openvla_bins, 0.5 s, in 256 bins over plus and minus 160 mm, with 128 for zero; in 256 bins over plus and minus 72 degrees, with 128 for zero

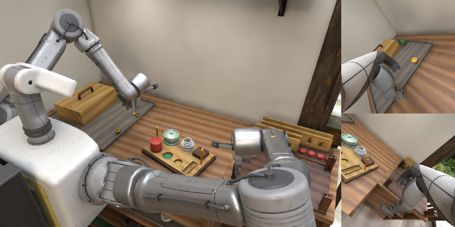R 241 184 939, 2 82 57, 41 -53 74, 70, tips 12 8 134, 25 94 136, 6 94 135, -11 94 131. L -184 -16 1318, 0 81 59, 59 48 -66, 65, tips 12 -10 134, 26 -91 135, 7 -91 135, -11 -43 71. Base. Camera 866, -2 -82 -57

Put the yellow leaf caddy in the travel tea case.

128 128 128 128 128 128 172 128 128 128 128 128 128 128 128 128 128 128 128 74 82 193 128 129 129 160 128 128 128 128 128 128 128 128 128 128 128 128 128 128 128
